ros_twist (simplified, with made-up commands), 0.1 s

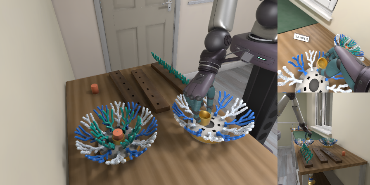R 492 197 116, -7 24 -97, 95 30 0, 24, tips 14 19 124, 15 72 125, 6 45 63, -10 43 56, -22 41 51. Base. Camera 810 531 508, -25 -78 -57, -94 34 -6

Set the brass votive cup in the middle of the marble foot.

twist: {linear: {x: -0.112, y: -0.068, z: -0.105}, angular: {x: -0.02, y: 0.01, z: 0.10}}
gripper: {position: 0.008}
thumb: {thumb_x: 0.000, thumb_y: 0.000, thumb_z: 0.000}
index: {index_x: 0.000, index_y: 0.000, index_z: 0.000}
middle: {middle_x: 0.000, middle_y: 0.000, middle_z: 0.000}
ring: {ring_x: 0.000, ring_y: 0.000, ring_z: 0.000}
little: {little_x: 0.000, little_y: 0.000, little_z: 0.000}
cmd_vel: {linear: {x: 0.000, y: 0.000}, angular: {z: 0.00}}
